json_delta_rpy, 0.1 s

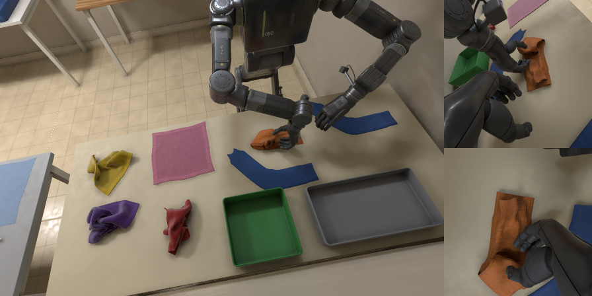R 418 -62 49, -36 -61 -71, 36 61 -71, 35, tips 15 22 124, 21 72 125, 4 72 125, -13 72 122, -28 74 109. L 419 131 112, 0 0 -100, -27 96 0, 50, tips 15 -14 124, 21 -79 125, 4 -79 125, -12 -79 122, -27 -81 110. Base. Camera 920 -311 910, -50 -1 -87, 15 98 -10

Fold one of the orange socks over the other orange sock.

{"right": {"position": {"x": 1.0, "y": 2.3, "z": 4.9}, "rotation": {"roll": 1.2, "pitch": -0.8, "yaw": -0.4}, "grip": 0.43}}
